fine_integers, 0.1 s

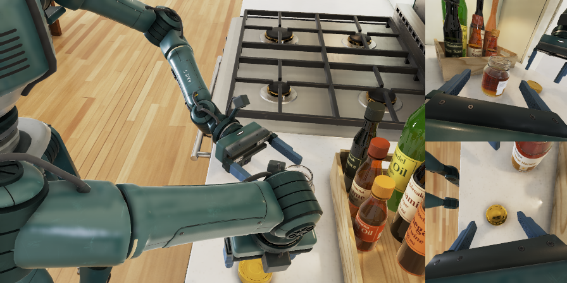R 534 -181 63, -9 33 -94, 96 27 0, 89. L 559 16 66, 75 -65 -10, -66 -76 0, 107. Camera 506 -569 595, -10 78 -62, 99 13 1
53370,-18081,6304,-17158,-22750,-3067,8900,55872,1646,6628,19039,-7079,17253,10700

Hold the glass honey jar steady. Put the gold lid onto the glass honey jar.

53218,-17699,5304,-17154,-22753,-3068,8600,56571,929,6029,19041,-7076,17249,10100
